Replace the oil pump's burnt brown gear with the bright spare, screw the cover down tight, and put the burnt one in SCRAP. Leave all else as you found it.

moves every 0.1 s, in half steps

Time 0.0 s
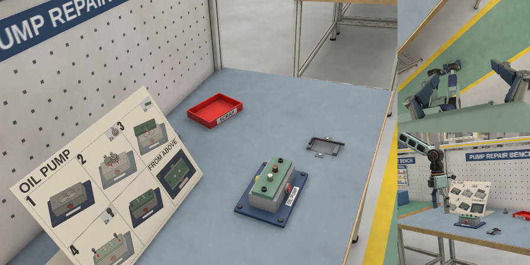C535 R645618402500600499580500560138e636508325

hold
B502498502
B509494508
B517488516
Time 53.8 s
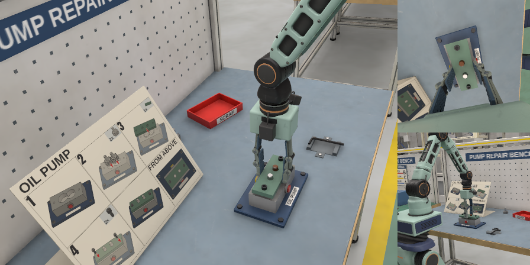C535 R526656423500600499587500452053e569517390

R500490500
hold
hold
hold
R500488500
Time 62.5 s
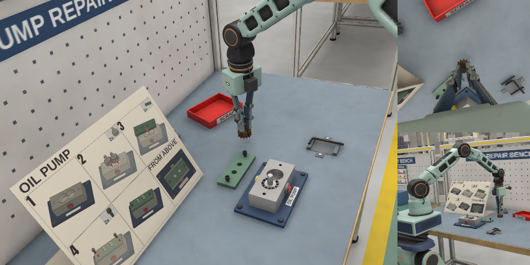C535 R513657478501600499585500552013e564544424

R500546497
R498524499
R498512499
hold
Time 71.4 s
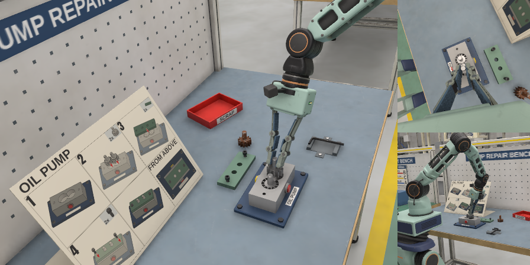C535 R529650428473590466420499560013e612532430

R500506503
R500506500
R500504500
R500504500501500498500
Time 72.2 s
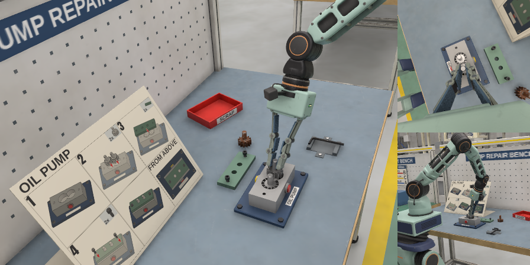C535 R529652428473590466420499560013e612533431

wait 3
R499506502
R497506500500492500500
R496506499500488500500
R497506497500496500500
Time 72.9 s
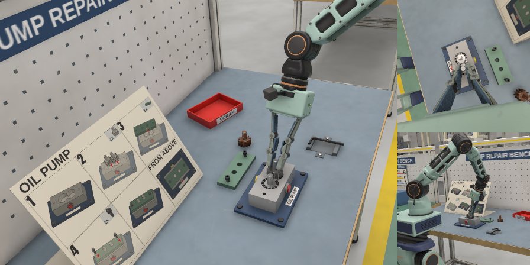C535 R529652428475590464417499556013e611534432

R501506496500510500500
R503506497500518500500
R504506498501516498500
R503504500500504497500
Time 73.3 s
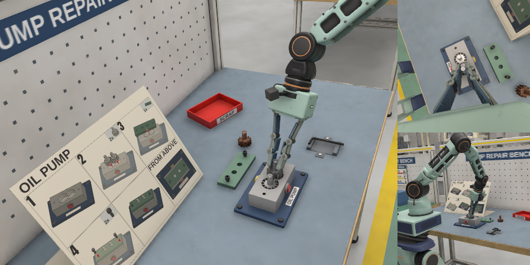C535 R529652428471590467423498564013e613532430

R502504501500490497500
R499504502498482499500
R496500502500484500500
R496498502500498500500
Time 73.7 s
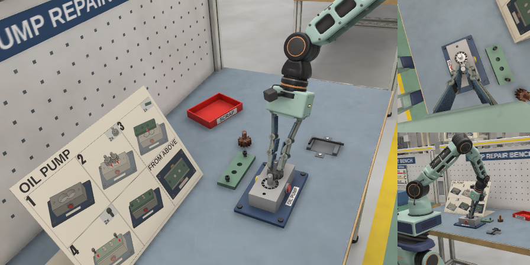C535 R529653428476590464417500556013e611534432

R496498499500510500500
R498500499500510503500
R498500499
hold
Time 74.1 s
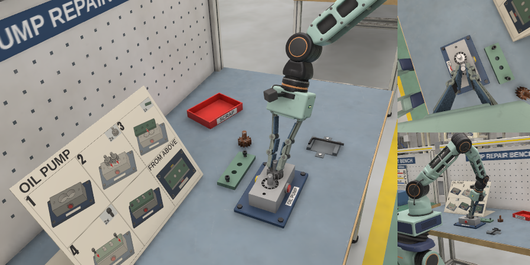C535 R529653428474590466420499560013e611533431

R498498499
hold
hold
R498504499
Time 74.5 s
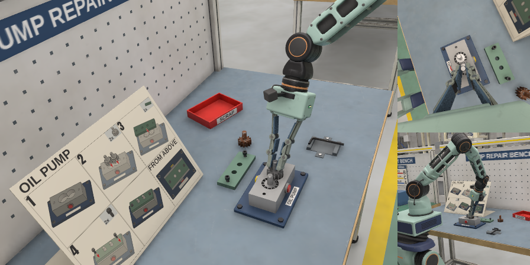C535 R529653428474590466420499560013e611533431

R498508499
R500514500
R500518500
R498516499
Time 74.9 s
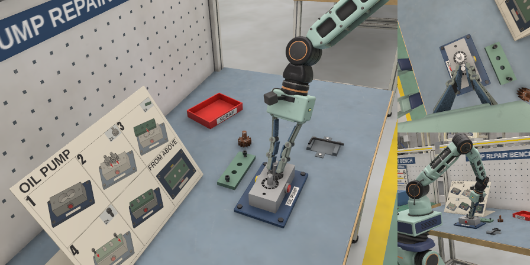C535 R529656428473590466420499560013e611535432

R498510499
hold
R500502500
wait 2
R500504500500500500515
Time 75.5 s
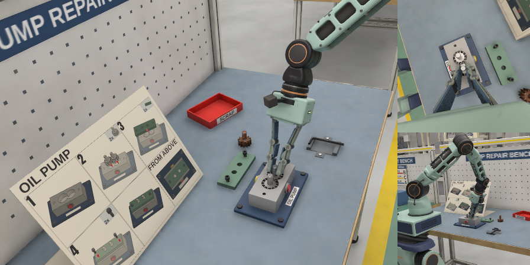C535 R529657428473590466420499560013e610536433

hold
hold
hold
hold
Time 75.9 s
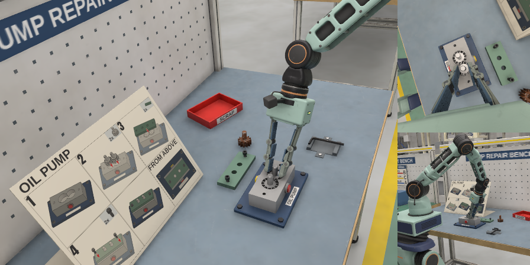C535 R529657428473590466420499560028e610536433

hold
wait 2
R503492503
R505482504
R503464505e516486487
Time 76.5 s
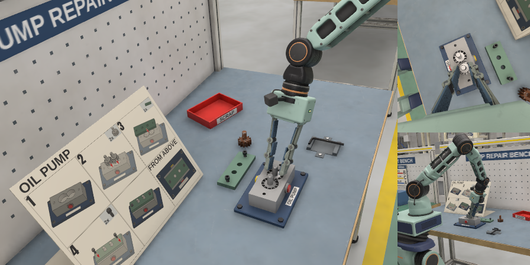C535 R529656428474590466420499560028e611535432

R496454507501500498540e510478482
R472462524512496492540e467474477
R442478540524492484540e420478477
R422494552531488479540
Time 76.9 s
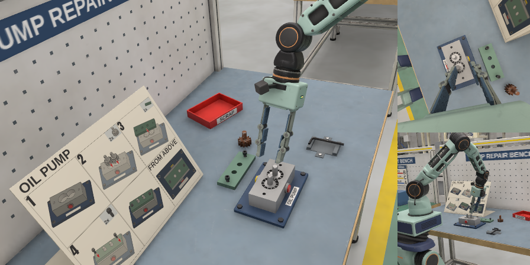C535 R524648434480594473418499557047e605530428

R418504557534488479529
R422508555534488479500
R429510550532490480500
R452528533522494487500
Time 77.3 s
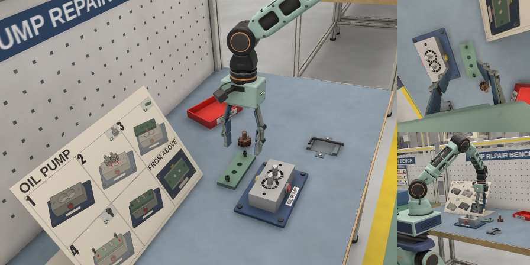C535 R508649445497600494413500550076e581533425

R476548516512496495500
R494556508
R499550502
R502538501
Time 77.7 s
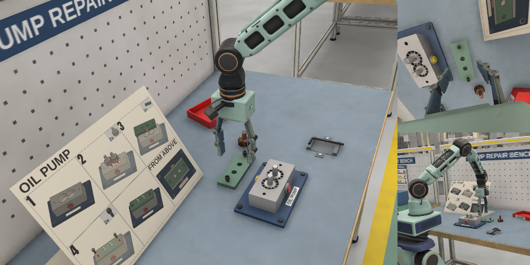C535 R504659447499600499412500548076e574539426

R500522500
R500510500
R500504500
hold
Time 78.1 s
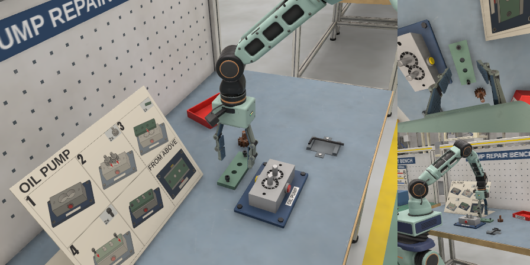C535 R504663447499600500412499548076e573541427

hold
hold
R500506500
R502516501501500498500
R502528501
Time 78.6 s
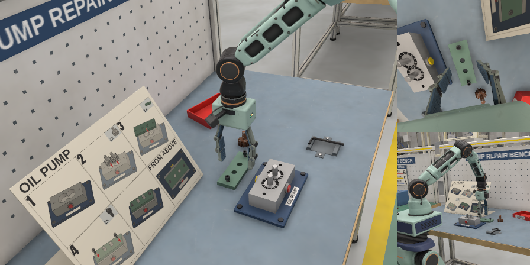C535 R505664447499600500412500548076e572541427

R500534503500502497500
R499530502
R500520500
R501510498
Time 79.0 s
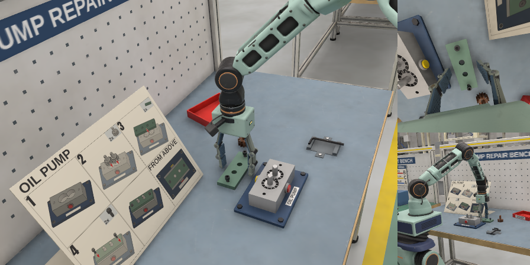C535 R505670448501600500413501549076e569545428

hold
R500500500
R500500500500500500464
hold
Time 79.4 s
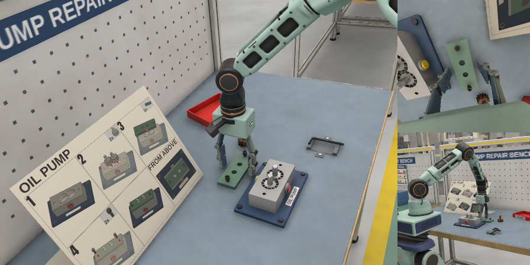C535 R505671448501600500413501549073e569545428

R500500500
hold
hold
hold
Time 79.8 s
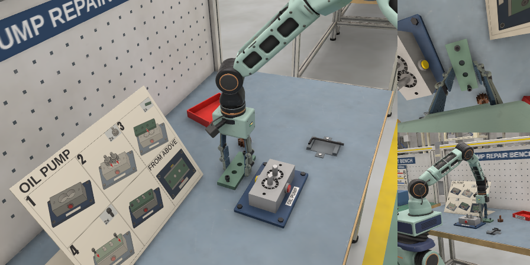C535 R505671448501600500413501549053e569545428

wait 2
R500490500
R500476500
R500452500
R500430500
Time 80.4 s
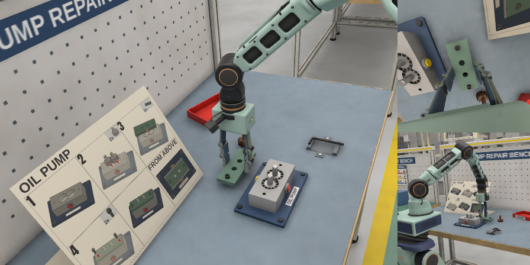C535 R505666448501600500413501549053e571542427

R500412500
R504406495e532456480
R521424476
R539448454
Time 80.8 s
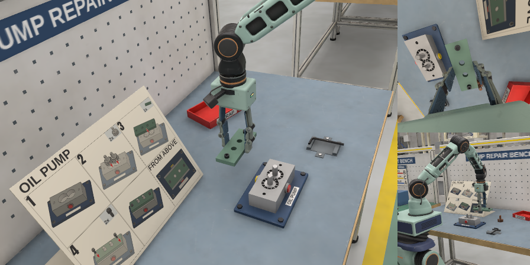C535 R507648446501600500413500549053e578532422

R552474439
R555490434
R558498434
R556500437
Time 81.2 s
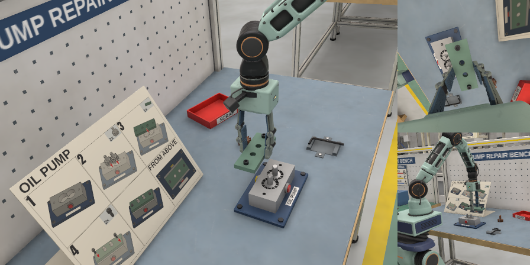C535 R518645432500600501413500549053e586521413

R545508446
R532516465500500497500
R517520483
R505516494
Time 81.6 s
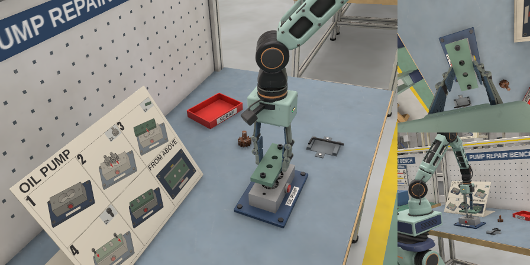C535 R526648424501600501413501549053e587518409

hold
hold
R500498500
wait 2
R500502500500500503500
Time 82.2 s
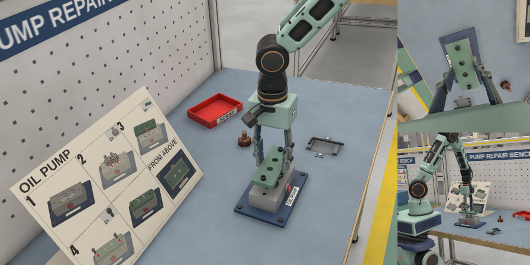C535 R526649423501600500413501549053e587518409

R500506500
R503506500499498502500
R503506500
R500504500
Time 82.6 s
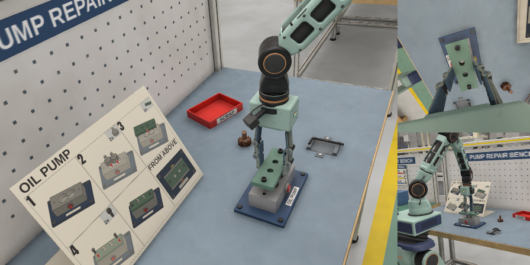C535 R526650423500600500412500548053e587519410

R500504500
R500504500
R500504500
hold
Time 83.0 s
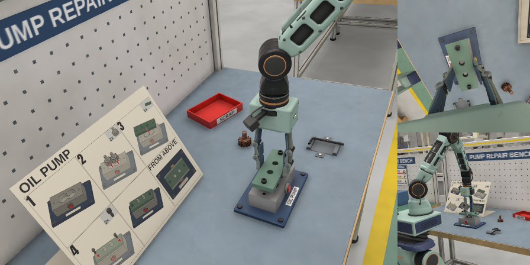C535 R526652423500600500412500548053e587519411

hold
hold
R500504500
R500512500
R500518500
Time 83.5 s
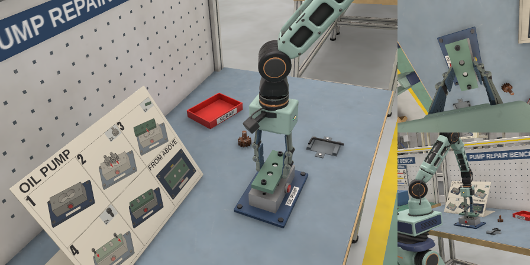C535 R526653423500600500412500548053e586520411

R500518500
R500516500
R500514500
R501508498
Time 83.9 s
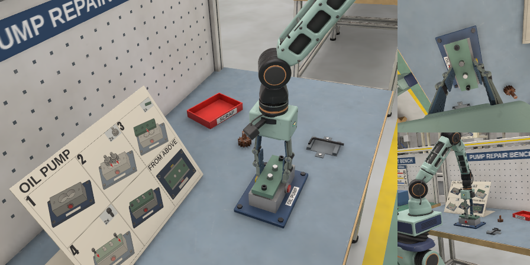C535 R526657423500600500412500548053e584522413

R501504498
R500502500
hold
hold
